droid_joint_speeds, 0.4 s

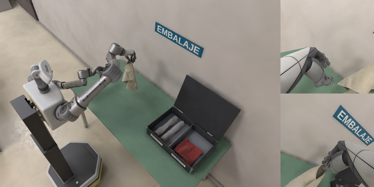R joints 121 42 -111 94 72 -64 98, 776 -72 480, 20 -6 -98, 95 -24 21, 0, tips 17 39 136, 26 53 136, 6 54 136, -11 51 132. L joints 17 32 -33 123 -11 -55 124, 649 138 269, 60 -73 -33, -78 -63 0, 39, tips 14 -23 134, 25 -79 136, 7 -79 135, -12 -79 131. Torso joints 792. Base. Camera -143 -1110 1603, 47 47 -75, 72 -69 2

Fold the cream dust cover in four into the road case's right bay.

[-0.02, 0.24, 0.05, 0.17, -0.01, 0.42, -0.50, 1.00, 0.000, 0.000, 0.000, 0.000, 0.000, 0.000, 0.000, 0.000, 0.000, 0.000, 0.000, 0.000, 0.02, 0.12, 0.02, -0.06, 0.23, 0.26, -0.05, 0.62, 0.000, 0.000, 0.000, 0.000, 0.000, 0.000, 0.000, 0.000, 0.000, 0.000, 0.000, 0.000, -0.001, 0.000, 0.000, 0.000]
